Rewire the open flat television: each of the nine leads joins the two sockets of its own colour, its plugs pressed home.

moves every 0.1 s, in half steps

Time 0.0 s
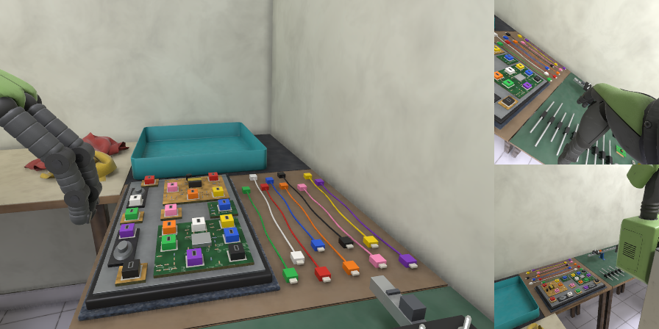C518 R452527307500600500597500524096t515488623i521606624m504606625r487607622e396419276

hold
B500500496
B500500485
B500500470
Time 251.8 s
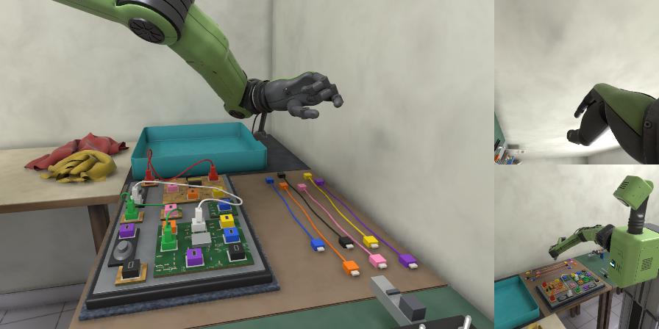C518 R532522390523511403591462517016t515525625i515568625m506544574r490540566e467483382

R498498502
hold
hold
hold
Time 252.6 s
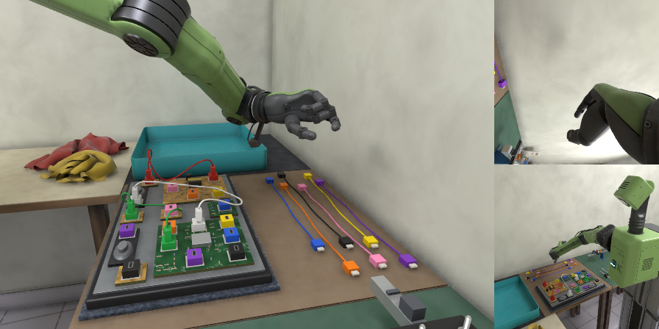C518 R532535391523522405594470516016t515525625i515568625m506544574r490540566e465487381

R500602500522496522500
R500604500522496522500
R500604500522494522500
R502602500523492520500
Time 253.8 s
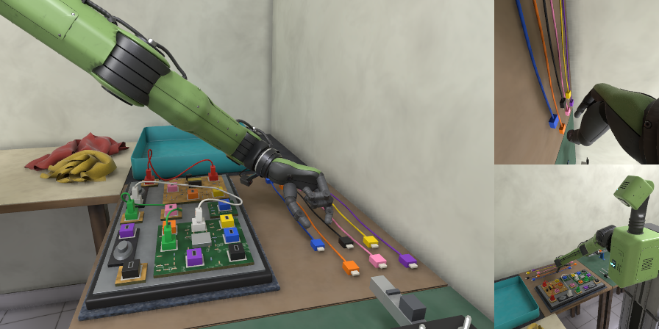C518 R532576391521555419598493520016t515525625i515568625m506544574r490540566e455506383

hold
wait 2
R500508498502498502500
R498518498503498505500
R498528498505496505500
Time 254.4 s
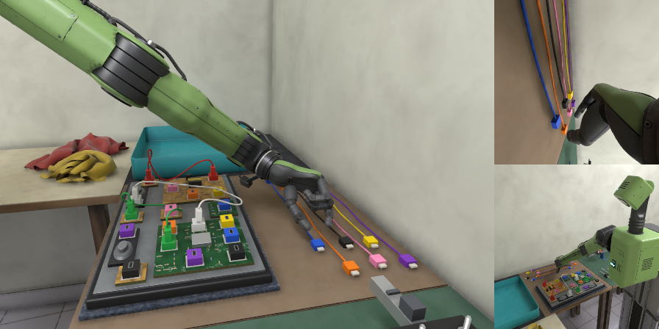C518 R532578391520556420598494521016t515525625i515568625m506544574r490540566e454507383

R498532500507496505500
R500532500507496507500
R500528500507498507500
R500524500505498505500
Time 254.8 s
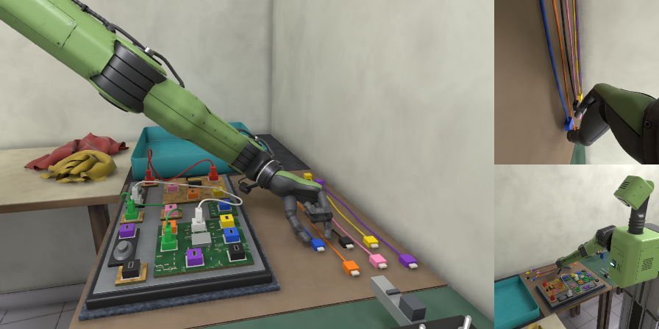C518 R532585391519561423597498523016t515525625i515568625m506544574r490540566e452509385

R500516500506498503500
R500508500
hold
hold
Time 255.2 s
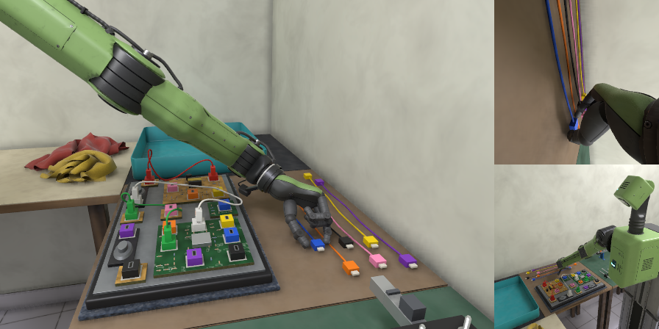C518 R531587391519563425597499524016t514525624i515568625m506544574r490540566e452510386

Rt501505500i500496500
Rt501511500i501489500
Rt501506499i501495499
Rt502513497i502487497m500500497r500500498
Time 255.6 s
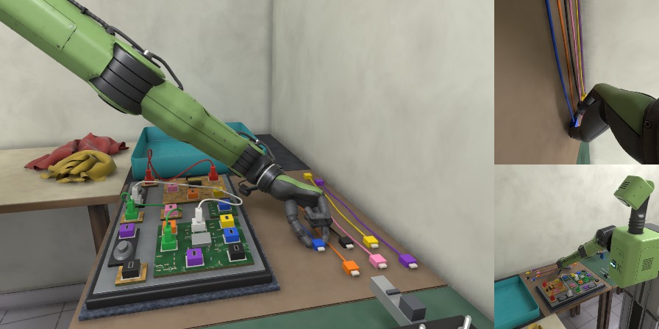C518 R532587391519563425597499524008t514531624i515564626m506544574r490540565e452510386

Rt503519494i503481493r500500497
Rt503519494i503481494m500500497
Rm500500497r500500497
Rm500500497r500500497
Rm500500497
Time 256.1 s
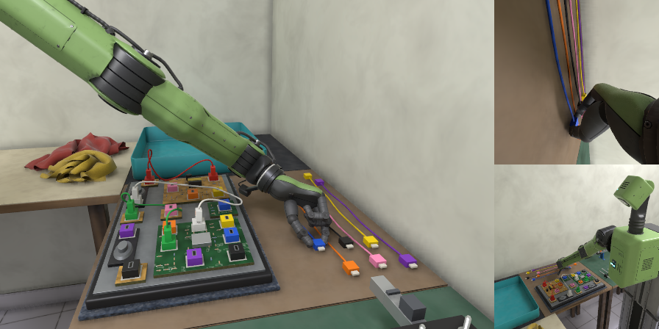C518 R532587391519563425597499524005t514533624i515563625m507544569r490540561e452510386

Rm500500497r500501497
hold
R500498500498502500500m500500497r500501497
R499486504496504497500
R498472510495506495500t502514495i503484495m500500497r500501498
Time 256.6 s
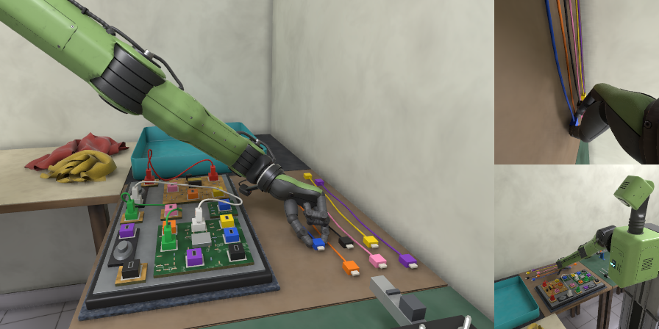C518 R531586391519562424597498523005t515533624i515563625m507544565r490541557e452510386

R498466510495508493500t501509497i502490497
R496468510495508495500t501507498i501491498m500501498r500501499
R497480506496506497500
R500492502r500501500
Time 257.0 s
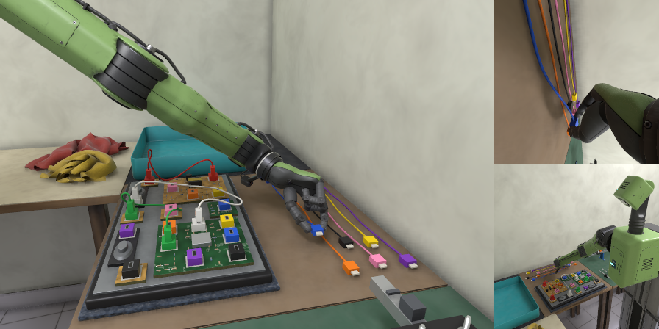C518 R531580393517559421598496518007t514532624i515563626m507545563r490543556e453508387

hold
R500498500
hold
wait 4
R500494502
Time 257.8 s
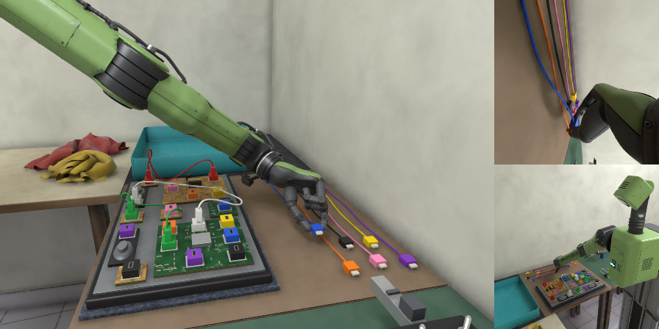C518 R531580393517559421598495517007t514532624i515563626m507545563r490543556e453508387

R500482502e500484498
R498466500e500466498
R498452498e500454498
R496444497e503452496
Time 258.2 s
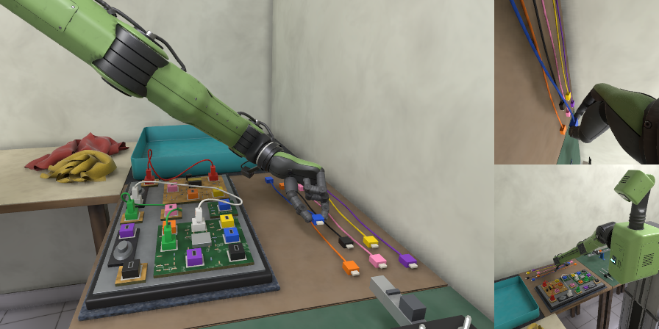C518 R531573393517559421598495517007t514532624i515563626m507545563r490543556e453501387

R498442500e503452494
R500446500e503454496
R498452498e500456498
R498456498e500456498
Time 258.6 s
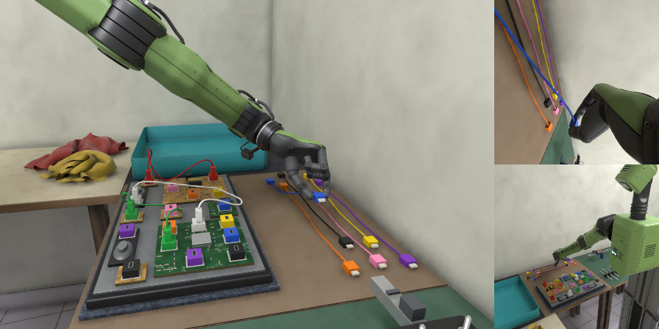C518 R531562393517558420598495517007t514532624i515563626m507545563r490543556e454491386

R498464498e498460502
R498478500e498474502
hold
hold
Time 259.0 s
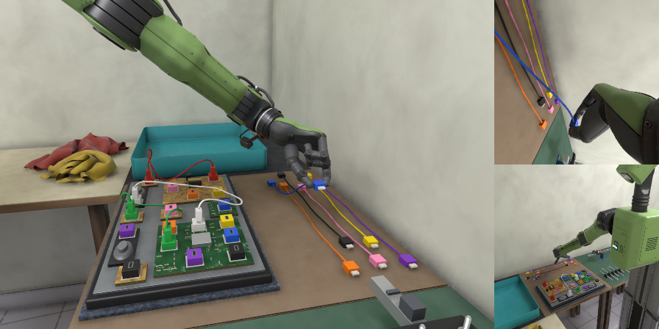C518 R531557393517559421598495517007t514532624i515563626m507545563r490543556e453485387

hold
hold
hold
B500500494
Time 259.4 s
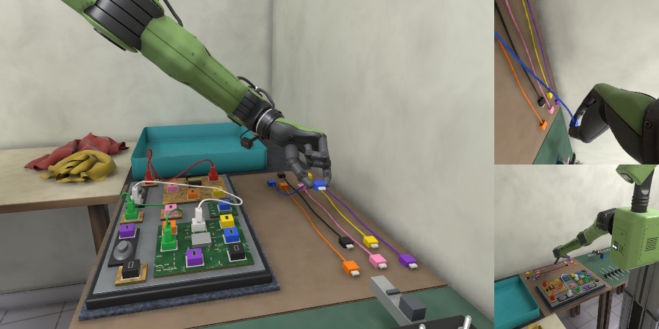C518 R531557393517559421598496517007t514532624i515563626m507545563r490543556e453485387

B500500479
R501500496 B500500461
R501500494500500500500 B500500449
R501500494 B500500448
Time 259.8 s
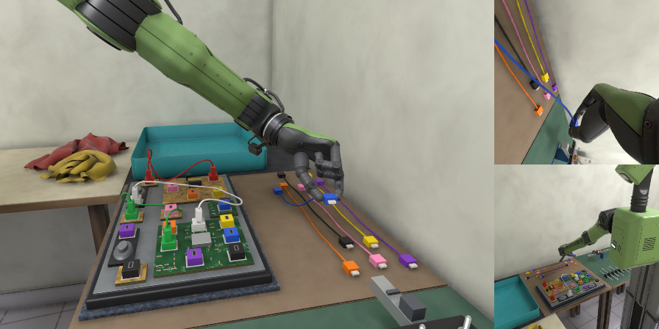C518 R533557374509559420600495508007t514532624i515563626m507545563r490543556e455485376

B500500456
B500500473
R499498506
R499498508
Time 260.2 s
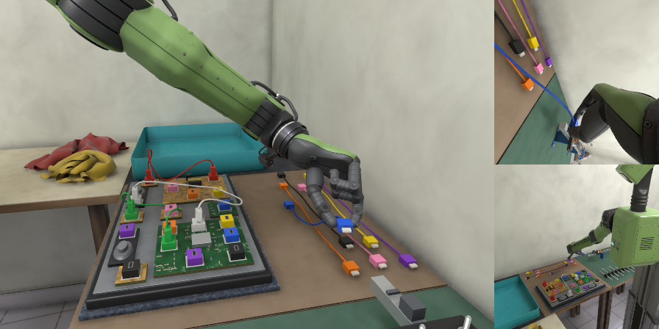C518 R533557357502559419600495499007t514532624i515563626m507545563r490543556e455485366

hold
hold
hold
hold
